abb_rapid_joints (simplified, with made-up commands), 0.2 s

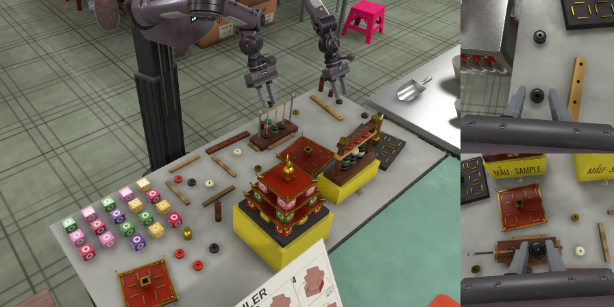R joints 113 14 -122 116 -72 -17 30, 469 -86 998, 47 -17 -87, -34 -94 0, 28. L joints 89 50 -124 81 -26 -3 -77, 624 292 868, 47 -18 -87, -35 -94 0, 38. Torso joints 793. Base. Camera 933 -1152 1812, -37 64 -67, 86 50 0
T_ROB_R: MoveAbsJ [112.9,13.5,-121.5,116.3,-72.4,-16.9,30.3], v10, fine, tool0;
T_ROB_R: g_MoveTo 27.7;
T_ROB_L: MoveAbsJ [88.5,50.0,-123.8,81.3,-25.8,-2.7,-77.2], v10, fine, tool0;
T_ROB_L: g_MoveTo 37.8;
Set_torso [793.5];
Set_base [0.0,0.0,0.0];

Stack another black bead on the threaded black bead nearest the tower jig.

T_ROB_R: MoveAbsJ [112.9,13.9,-121.7,116.6,-72.3,-17.2,30.2], v20, fine, tool0;
T_ROB_R: g_MoveTo 0.0;
T_ROB_L: MoveAbsJ [88.4,49.8,-123.7,81.2,-25.9,-2.9,-77.1], v10, fine, tool0;
Set_base [0.1,0.0,0.0];
